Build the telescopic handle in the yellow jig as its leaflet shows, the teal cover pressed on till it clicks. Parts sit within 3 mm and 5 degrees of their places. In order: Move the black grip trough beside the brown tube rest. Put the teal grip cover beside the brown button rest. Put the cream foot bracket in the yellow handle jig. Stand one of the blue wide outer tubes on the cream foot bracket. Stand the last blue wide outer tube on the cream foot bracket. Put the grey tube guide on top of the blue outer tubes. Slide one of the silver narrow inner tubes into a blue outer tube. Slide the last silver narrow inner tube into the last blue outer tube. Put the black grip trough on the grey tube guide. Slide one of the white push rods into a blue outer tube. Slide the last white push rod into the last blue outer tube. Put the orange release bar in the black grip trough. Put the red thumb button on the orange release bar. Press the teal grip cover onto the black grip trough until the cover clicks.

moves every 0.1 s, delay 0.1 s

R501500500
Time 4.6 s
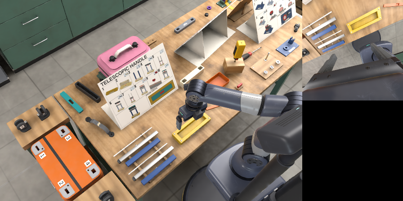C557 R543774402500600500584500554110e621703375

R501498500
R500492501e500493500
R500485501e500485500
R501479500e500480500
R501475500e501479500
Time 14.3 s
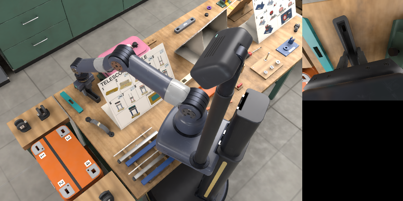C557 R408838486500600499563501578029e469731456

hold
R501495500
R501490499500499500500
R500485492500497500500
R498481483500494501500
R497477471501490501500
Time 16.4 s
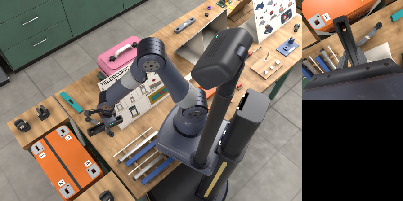C557 R450813416486599500444492582029e500683416

R551529505501491490500
R543526506500494491500
R531519505500496493500
R520512504500498495500
R510505502
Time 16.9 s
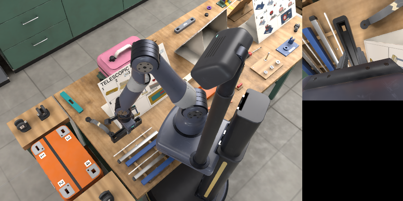C557 R470825418501600500434501576029e494687418

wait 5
R501500501
hold
hold
hold
R501502501
R500506501
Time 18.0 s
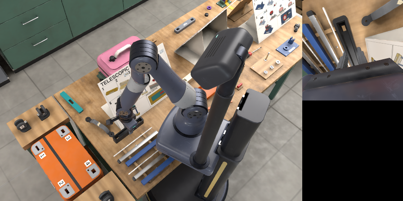C557 R471826418501600500435501576029e493687418

R500512501
R500516500501500501500
R500518500
R501519500
R501516501
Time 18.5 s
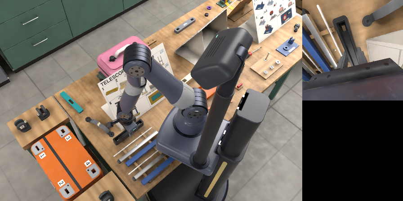C557 R470834418500600501435500576029e485694418

R501511501
R501507501
R501504500
hold
hold
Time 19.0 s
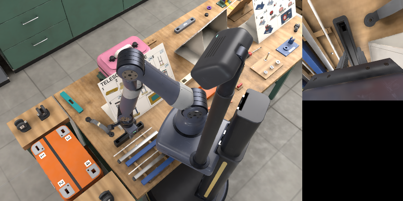C557 R470839418500600501435500576029e481697418

R501502501500500500521
hold
hold
hold
hold
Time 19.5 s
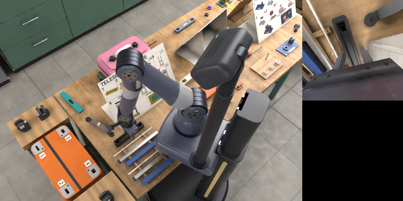C557 R470839418500600501434500575050e481698418

hold
R500497500
R500493500
R499487500500501500500
R497480499500502500500
R490472497500506500500
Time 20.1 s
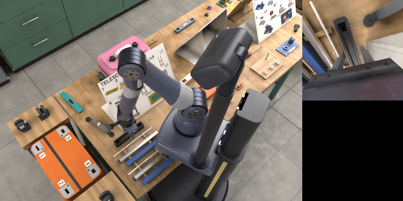C557 R470835418500600501435500576050e486693417

R482466496500512500500
R471464497500518500500
R461464498500522500500
R453468502500525500500
R448473508500526500500
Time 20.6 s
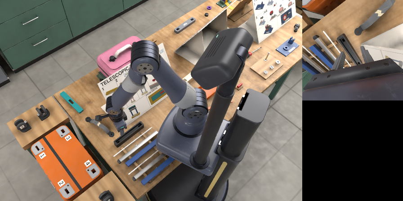C557 R452815417500600501465499594050e496686417

R445481515500527500500
R445488520500526500500
R446495525500525501500
R448501530500525501500
R450506535500525501500
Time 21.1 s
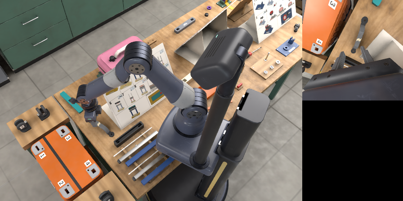C557 R425809426501600500509499600050e484695422

R454510539500524501500
R459514542500524501500
R463518545500524501500
R471520544500522501500
R478520541501519501500
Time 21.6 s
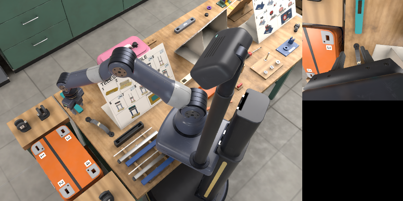C557 R400818451501600499556500583050e469716435

R485516533501515501500
R492510522500510501500
R497506513500506501500
hold
hold
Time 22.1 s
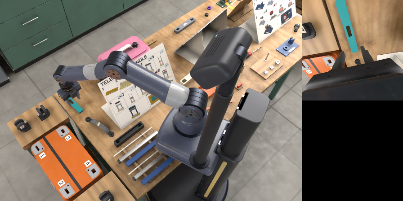C557 R395823462500600500570500572050e466725441

hold
hold
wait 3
R500502501
R499507502
R499515503
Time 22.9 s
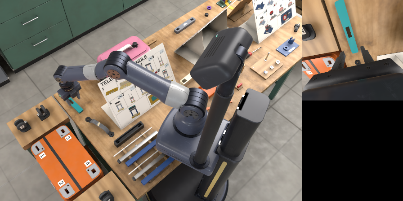C557 R395824462500600500570500572050e465726441

R498519504
R497523504
R497523503
R499520502
R501515501
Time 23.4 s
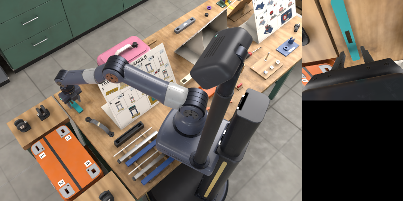C557 R393837464500600500570500572050e462736442

R501509500
R501505500
R501502500
hold
hold
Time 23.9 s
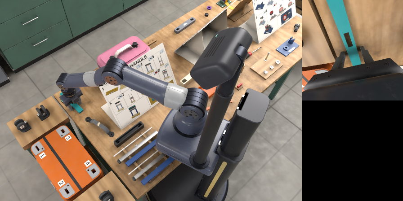C557 R393840464500600500570500572050e462738442

R501499500500501500460
R501499500500501500460
R501499500500500500460
R501499500500500500463
hold
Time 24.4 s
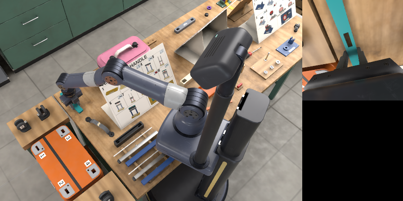C557 R393840464500600500570500571029e461738442

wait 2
R501495500
R502489501
R504480503
R506471506500500501500
R512460510500501501500
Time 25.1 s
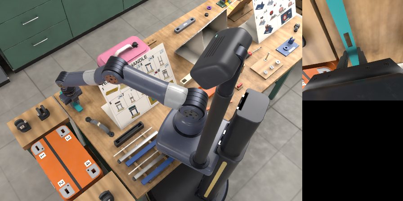C557 R393834464500600500570500571029e464732443

R518451514501501502500
R523448518501502503500
R527446520501502503500
R531447521502502503500
R533447520503503504500
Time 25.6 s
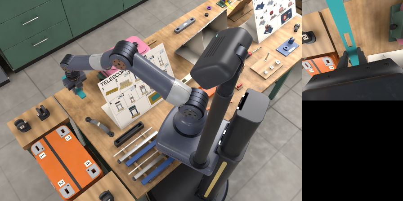C557 R405808473495600502572503569029e478707445

R536449520503503505500
R539451520503503505500
R542454520503504504500
R543457519503504504500
R547460518503504505500
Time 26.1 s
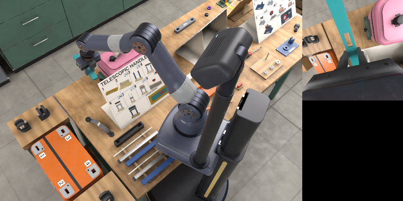C557 R425782484486599508576505565029e502686442

R551462518504505505500
R552466518504506504500
R554470517504507503500
R557474517505508503500
R559478516505509503500
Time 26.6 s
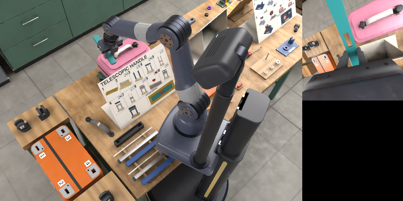C557 R457762494478596519583508556029e528674433

R561482515504510502500
R562486515504511502500
R563490514505512501500
R563493513504513500500
R565496512503514500500
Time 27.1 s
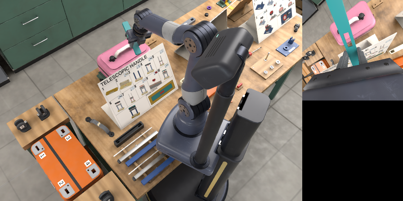C557 R487756501479593530591508540029e545670419

R566499511503515499500
R566502508503516498500
R566505506502517498500
R566508504500518498500
R567510502499518498500
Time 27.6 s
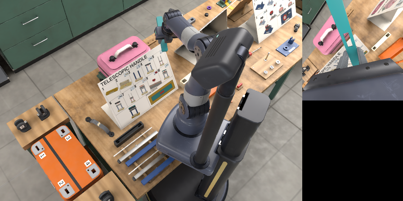C557 R522757505489592538599507513029e548671408

R566513499498519498500
R565515495498519497500
R563517492497518497500
R563520489495519498500
R561523487494518499500
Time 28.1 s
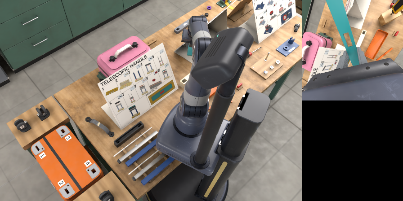C557 R557765502504593535598504479029e545671409

R560526484493518500500
R558528482493518501500
R556531481492517501500
R554534480492515502500
R552536481492514503500
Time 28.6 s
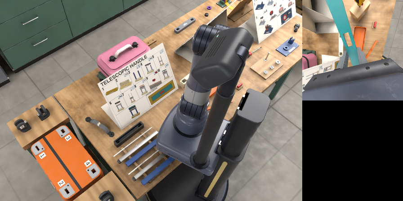C557 R587780492511597520586501449029e551671425

R548539482492513504500
R546541483492512504500
R546544485493511504500
R545546488494509504500
R543549491495507503500
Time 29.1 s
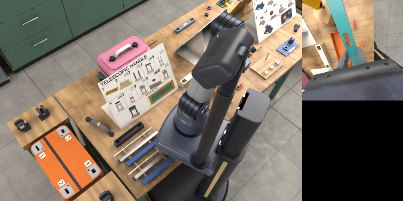C557 R613801484505600505572500431029e575679445

R541549494496505502500
R535545496498504502500
R530539498499503502500
R521528499499502501500
R513519499
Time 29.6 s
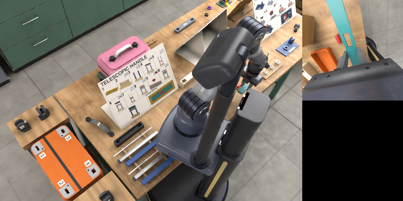C557 R632824481500600500566500425029e597696455

R505509500500501499500
R501503500
hold
hold
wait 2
R498500501
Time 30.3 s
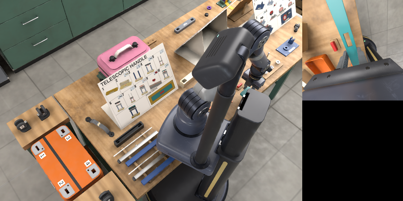C557 R635828481500600500565500424029e599698456

R497500501
hold
hold
hold
R499502500
R499506500
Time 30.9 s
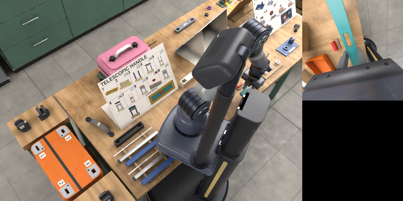C557 R634829481500600500565500424029e599698456

R500512500
R500516500
R500519500
R499519500
R499515499
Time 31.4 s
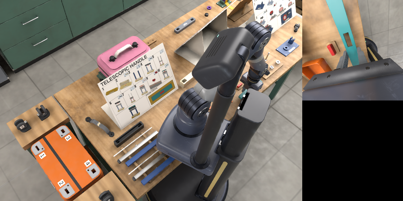C557 R634838481500600500565500424029e603704459

R499511499
R499507500
R499504500
R499501500
hold
hold
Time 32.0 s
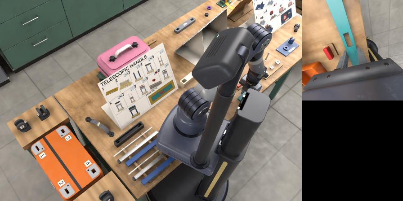C557 R634840481500600500565500424029e605707460

R499501500500500500525
hold
hold
hold
hold
hold
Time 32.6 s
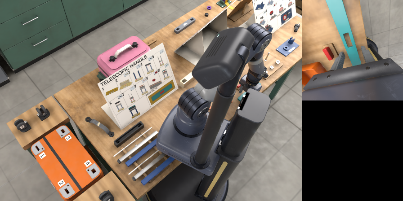C557 R634841481500600500565500424054e605707461

R499497500
R498493500
R494487501
R487480503
R476474505
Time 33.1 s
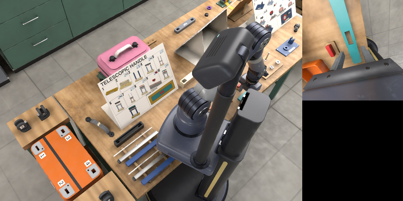C557 R632836482500600500565500424054e601702459

R464471508
R454472512
R447475516
R444481519
R442487521
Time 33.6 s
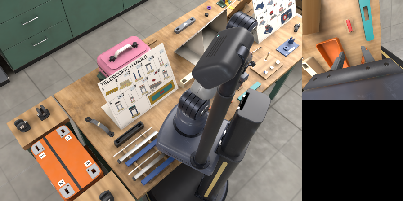C557 R607822489501600500565499424054e582689460

R442493524500499501500
R442497527
R443499527
R442499528
R446498526
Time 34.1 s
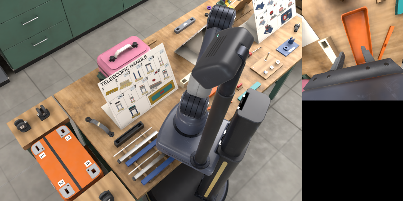C557 R576820503500600499566499425054e563687467

R451497523
R461497517
R473497511
R485498506
R494499503
